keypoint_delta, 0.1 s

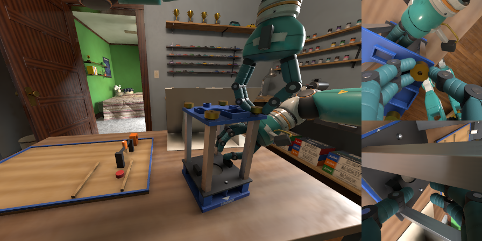R 128 187 307, -81 58 4, -58 -81 3, 22, tips 0 -20 145, 12 19 146, -12 19 146. L 164 47 252, 0 100 1, 69 1 -73, 16, tips 0 17 144, 12 -16 146, -12 -17 146. Base. Head 19 17. Camera 285, 0 30 96, 100 0 0

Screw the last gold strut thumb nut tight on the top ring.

R500501500502503500497495500t500498501i500500500m500500500 L499500501480500504520500492t500485494i500512496m500513495 B500500500
